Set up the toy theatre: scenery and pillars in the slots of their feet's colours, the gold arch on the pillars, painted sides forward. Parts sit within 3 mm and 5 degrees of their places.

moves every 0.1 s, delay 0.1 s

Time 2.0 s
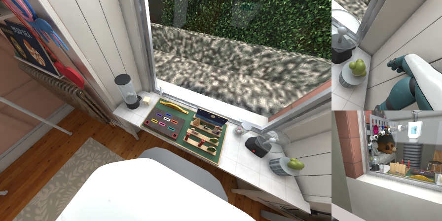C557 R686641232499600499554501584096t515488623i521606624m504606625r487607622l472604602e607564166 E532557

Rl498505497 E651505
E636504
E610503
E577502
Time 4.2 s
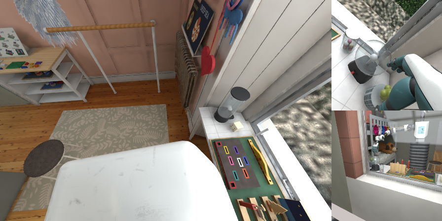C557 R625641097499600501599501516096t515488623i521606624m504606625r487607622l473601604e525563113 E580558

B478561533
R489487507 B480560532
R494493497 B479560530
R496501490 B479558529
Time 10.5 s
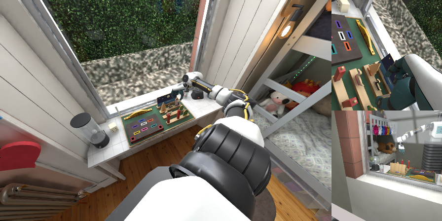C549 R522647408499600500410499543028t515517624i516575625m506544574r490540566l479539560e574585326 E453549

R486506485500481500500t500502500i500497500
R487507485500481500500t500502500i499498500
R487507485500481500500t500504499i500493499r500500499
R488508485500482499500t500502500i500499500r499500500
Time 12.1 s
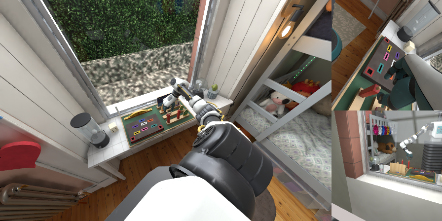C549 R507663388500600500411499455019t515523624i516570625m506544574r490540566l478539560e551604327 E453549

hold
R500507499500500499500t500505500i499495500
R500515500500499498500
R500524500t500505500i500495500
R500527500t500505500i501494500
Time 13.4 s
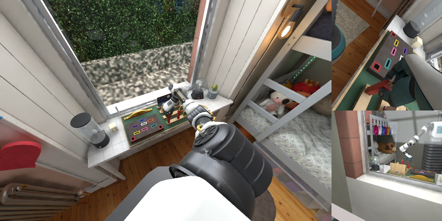C549 R508676388502600499411501454005t515532624i516560625m506544572r490540564l479539558e541607328 E453549

R500500498m500500497r500500497l501500497
Rm500500497r500500497
R500500498
Rm500500497r500500497l500500498
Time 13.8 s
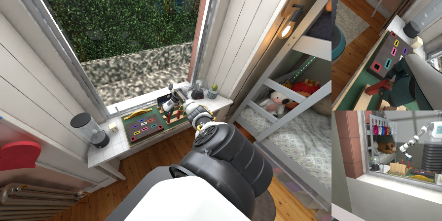C549 R508676388502600499411501454005t515532624i516561625m506544568r491540560l480539555e541607328 E453549

hold
hold
R500492498m500500497r499501498l500501498
R498483497
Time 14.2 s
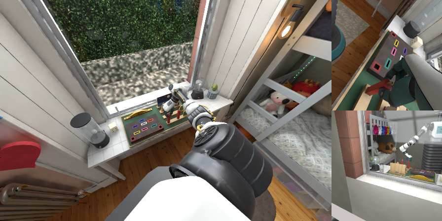C549 R508676388502600499411501454005t515532624i516561625m506544566r491540558l479539553e541607328 E453549

R489479493
R477480487i501489496m500501499r500502499l500501499
R464483480
R456485476
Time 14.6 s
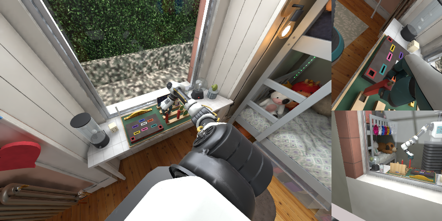C549 R500667384502600500411502454005t515532624i516560625m506545563r490542556l478541551e546609325 E453549

R451489473497500501500
R451491474494500503500
R451493475491501504500
R451495476491501504500
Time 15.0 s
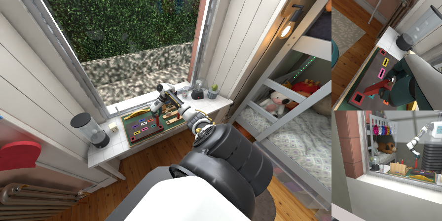C549 R480663374499600493411496454006t515532624i516560625m506545563r490542556l478541551e538614322 E453549

R451499476491501503500
R451503476491500503500
R451506476491500504500
R450508477492501504500
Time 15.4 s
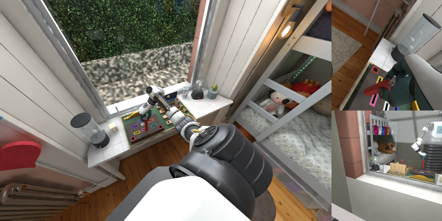C549 R460663364494598480411486456006t515532624i516560625m506545563r490542556l478541551e523617319 E453549

R452509478493501503500
R456509480495501503500
R466507484497500502500
R477505489
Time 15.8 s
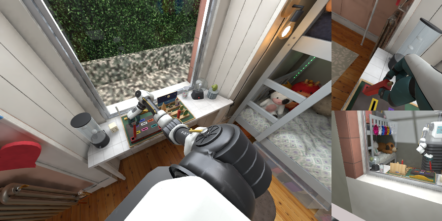C549 R443667357491596472412479458006t515532624i516560625m506545563r490542556l478541551e509617316 E453549

R488502494
hold
hold
hold
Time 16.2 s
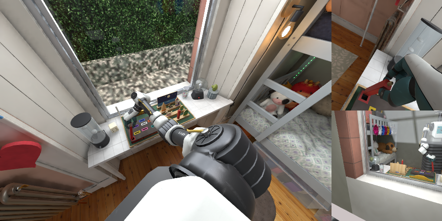C549 R440667355490596472412479458006t515532624i516560625m506545563r490542556l478541551e506617315 E453549

R500501499
R500502499
R500504499500500499500
R500505499
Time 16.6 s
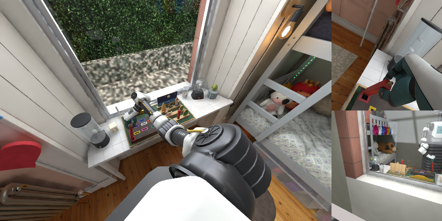C549 R440668355491596472412479458006t515532624i516560625m506545563r490542556l478541551e506617315 E453549

R500506498500500499500
R501506499501500499500
R501505501
R501504503
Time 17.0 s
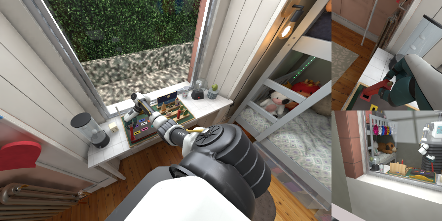C549 R440670355492596472411481458006t515532624i516560625m506545563r490542556l478541551e505617315 E453549

R501502504500500500500
R503502504
R503502503
R501501499503500499500
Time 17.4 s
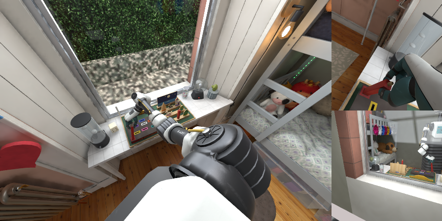C549 R441671357492596472411481458006t515532624i516560625m506545563r490542556l478541551e504615317 E453549

R499500494505500498500
R498500491506500498500
R498501491506500498500
R497501492506500498500
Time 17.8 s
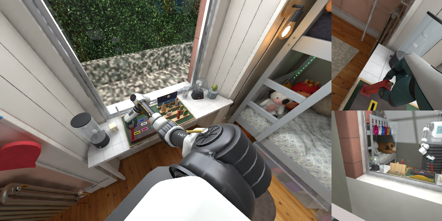C549 R441671356494597478411485457006t515532624i516560625m506545563r490542556l478541551e506618314 E453549

R497501492506500498500
R498501492505500498500
R498501492505500498500
R498502493505500498500
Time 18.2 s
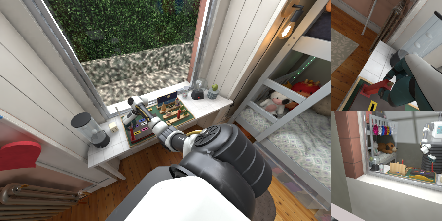C549 R440671354497599486411491456006t515532624i516560625m506545563r490542556l478541551e506621309 E453549

R498502492506500498500
R498502492505500499500
R498503492505500499500
R498503494505500499500
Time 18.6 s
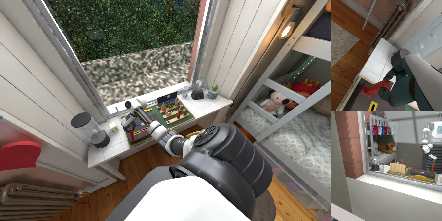C549 R439672351499600493410496456006t515532624i516560625m506545563r490542556l478541551e506624305 E453549

R498503493505500498500
R499504493504500498500
R498504494503500499500
R499505496
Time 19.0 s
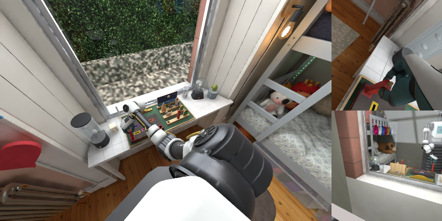C549 R438673349501600499410501456006t515532624i516560625m506545563r490542556l478541551e505627300 E453549

R500506498
R500507498
hold
hold
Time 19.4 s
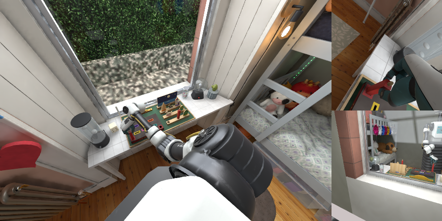C549 R438675349501600500410501456006t515532624i516560625m506545563r490542556l478541551e505627299 E453549

hold
Rt500506499i501495499
Rt500501500i500499500
Rt500498500i500502500
Rt500496500i499504500
Rt500492500i499509500m500500502r500499502l500499501
Rm500498506r500497503l500498505
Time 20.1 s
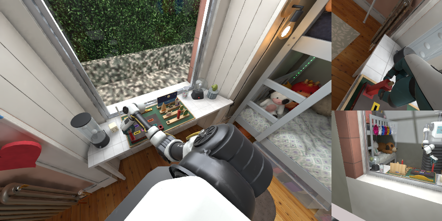C549 R438675349501600500410501456013t515528624i515566625m506545563r490542557l478541551e505627299 E453549

Ri500505500m500499504r500499506l500499504
Rm500498505r500500504
Rm500498504r500499503l501500502
Rm500499504r500500502
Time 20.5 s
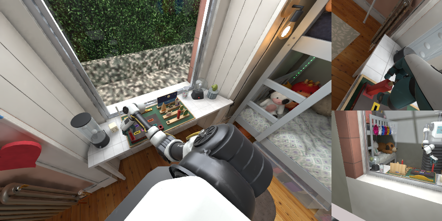C549 R438675349501600500410501456018t515523625i515571626m506542570r490540562l478540555e505627299 E453549

R500495499r500500502l500500502
R501486499501501500500m500501502r500500502l500500502
R502474500501504500500r500500502
R504462502500509500500m500501502r500500502l500500502
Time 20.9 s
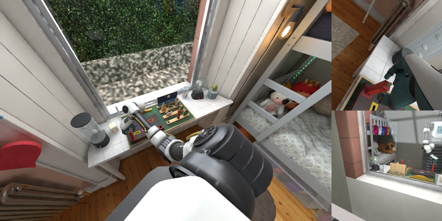C549 R439670349501600500409501458019t515523625i515571626m506543573r490540565l478539558e506627299 E453549

R508455505500514500500
R513453507500518500500
R519459511500519500500l501500501
R526466516500519500500
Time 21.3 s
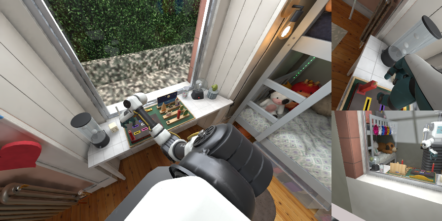C549 R444652352501600500402501479019t515523625i515571626m506543574r490540566l478539559e512628301 E453549

R533475521500519500500
R538486523499519500500
R540494524500519500500
R542500524500519500500
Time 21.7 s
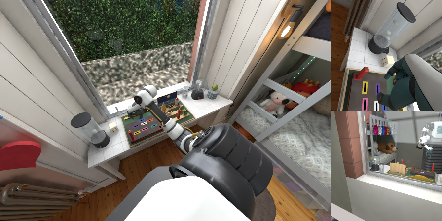C549 R458645361501600499400501506019t515523625i515571626m506543574r490540566l479539560e531626308 E453549

R542504523500519500500
R542506522500519500500
R542508522501519500500
R542510522501520501500
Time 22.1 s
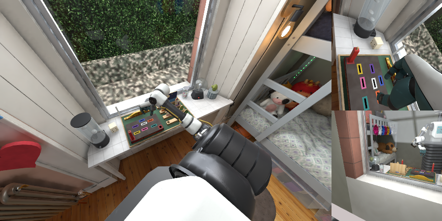C549 R475647371501600499405501532019t515523625i515571626m506543574r490540566l479539560e554618312 E453549

R541511521500519501500
R542512521500519500500
R542514521500519500500
R541515522501520500500
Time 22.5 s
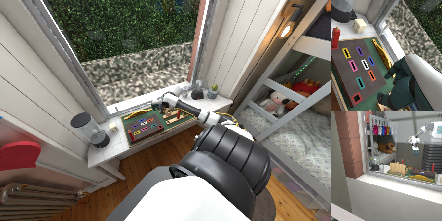C549 R492651379500600499417500556019t515523625i515571626m506543574r490540566l479539560e573604314 E453549

R540515522501519500500
R540515522501519499500
R540515522500519499500
R540516522500520500500
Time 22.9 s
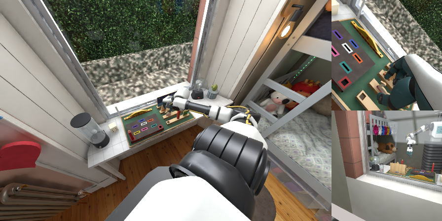C549 R507656387500600500432500574019t515523625i515571626m506543574r490540566l479539560e580595314 E453549

R540516522500518500500
R540516522501516500500
R535514519501512499500
R526511513
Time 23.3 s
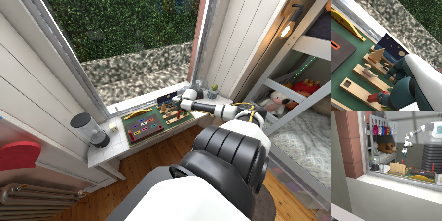C549 R525663397500600500453500588019t515523625i515571626m506543574r490540566l479539560e583590314 E453549

R516507508500503500500
R506503503500501500500
hold
hold
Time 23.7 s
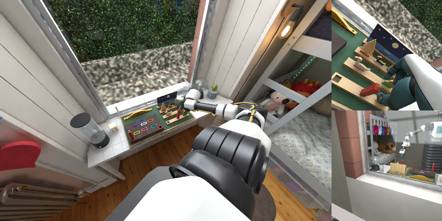C549 R529664399500600500455500590019t515523625i515571626m506543574r490540566l479539560e584589315 E453549

hold
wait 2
R499501500
hold
hold
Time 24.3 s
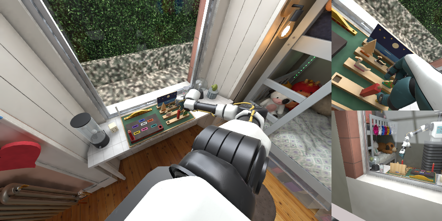C549 R529664399500600500455500589019t515523625i515571626m506543574r490540566l479539560e583590314 E453549

hold
R499508500t500506500i500494500
R500515500
R500522500i500494500
R500524500500501500500t500505500i500494500
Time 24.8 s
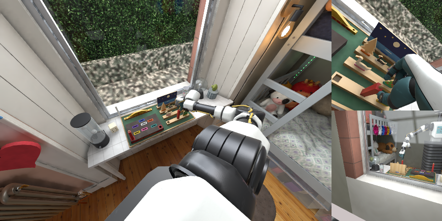C549 R529667399500600500455500589013t515527625i515567626m506543574r490540566l479539560e582594313 E453549

R499522499t500504500i500494500
R498517499t500504500i501494500
R499509499500500500500t500501499i500497499
Rt501505498i501494498r500500499l500500499
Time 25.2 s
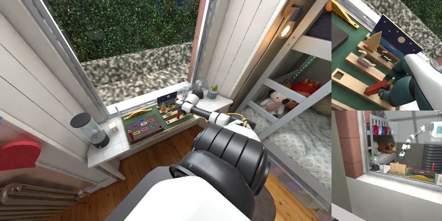C549 R529675399499600499456500590007t515531625i515561626m506543574r490540566l479539560e577603310 E453549

Rt501510497i501491497m500500497r500500497l500500497
R499501500t501513496i502489496
Rt501512497m500500497r500500497l501500497
Rm500500497r500500497l501500498
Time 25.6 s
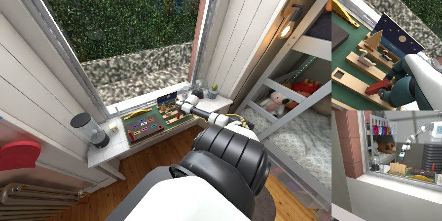C549 R529676399499600499456500590005t515532624i516560625m506544572r490540564l479540557e576604310 E453549

R499496499m500500497r500500497l501500498
R499487499m500500497r500500497l500500498
R494479497
R486476492m500500497r500501497l500500498
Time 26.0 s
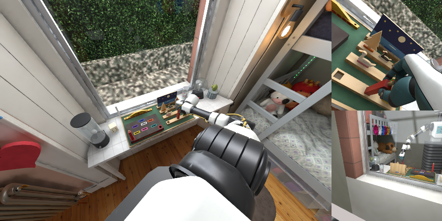C549 R529674399499600499456500590005t515532624i516560625m507544568r491540560l479540555e578602310 E453549

R474478486497500501500
R462482481493500502500
R454490479489500503500m500500497r499501499l500501499
R451499478487499504500
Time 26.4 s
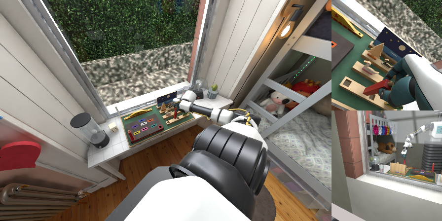C549 R520665395498600495456503590005t515532624i516560625m507544566r491540558l479540553e579598312 E453549

R451505478487499504500
R454508479488500504500m500501499r500501499l500501499
R461508482490500503500
R471507486494500502500
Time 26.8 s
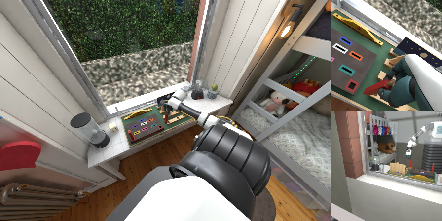C549 R501666385493597478455516588005t515532624i516560625m507544563r490541557l478541552e565612311 E453549

R483505491497500501500t502511497r500502499
hold
hold
hold
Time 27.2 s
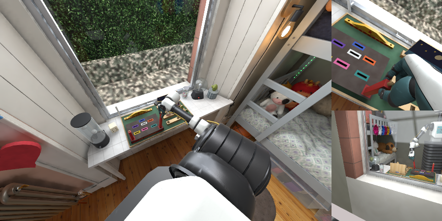C549 R493668381491596472455521587006t515532624i516560625m507545563r490543556l478542551e558618309 E453549

hold
R499501499
R499503500499499500500
R499505501
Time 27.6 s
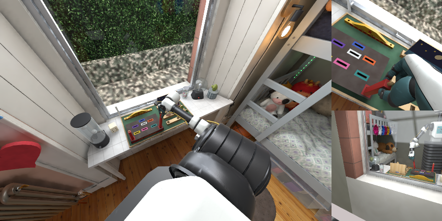C549 R493668381491596472455521587006t516532624i516560625m507545563r490543556l478542551e557618309 E453549

R500506502498498501500
R500507501498498501500
R501505503
R501504503499500500500
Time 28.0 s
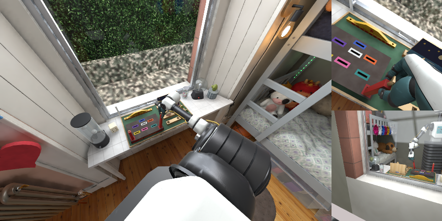C549 R493670382490595469452523585006t516532624i516560625m507545563r490543556l478542551e556618310 E453549

R501503504
R501503505
R499502505
R498501501502500499500
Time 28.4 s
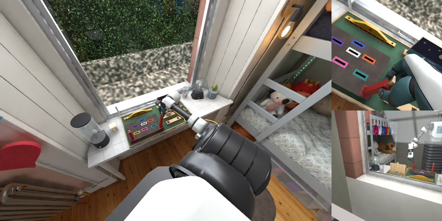C549 R494671384490594469452523585006t516532624i516560625m507545563r490543556l478542551e555618311 E453549

R498501496505500498500
R498500492506500498500
R497500491506500498500
R497500492506500499500
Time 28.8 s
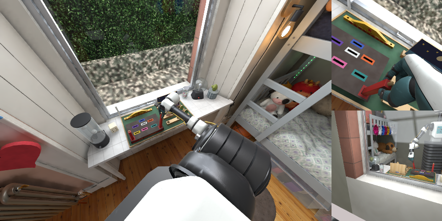C549 R493671383493597475453519586006t516532624i516560625m507545563r490543556l478542551e555620308 E453549

R497501493506500498500
R497501493506500498500
R497502492506500498500
R497502492505500499500
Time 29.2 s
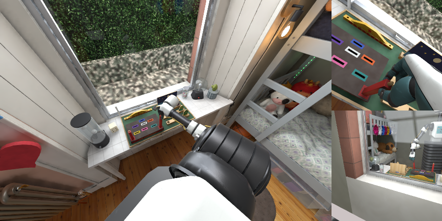C549 R492671381495598482453514587006t516532624i516560625m507545563r490543556l478542551e555622305 E453549

R498502493505500499500
R497502493505500498500
R497503493505500498500
R497504493505500498500
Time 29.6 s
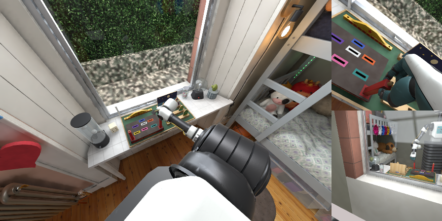C549 R491672379497599489454508588006t516532624i516560625m507545563r490543556l478542551e555624300 E453549

R497504493505500499500
R497504494505500499500
R498504495503500499500
R499506497
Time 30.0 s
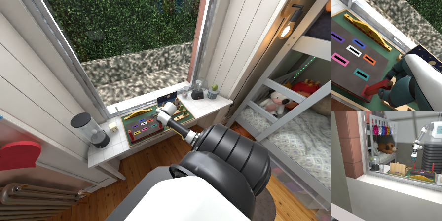C549 R491673377499600496454503589006t516532624i516560625m507545563r490543556l478542551e554627296 E453549

R499507498
R499507499
R499504499
hold
